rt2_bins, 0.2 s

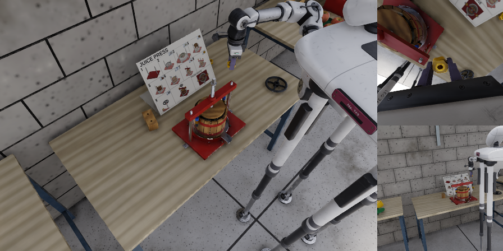R 548 192 1016, 1 -1 -100, 93 -36 1, 34. Base. Camera -228 721 1806, 54 -22 -81, -38 -93 0

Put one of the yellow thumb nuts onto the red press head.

0 102 143 125 128 129 149 255 128 128 128
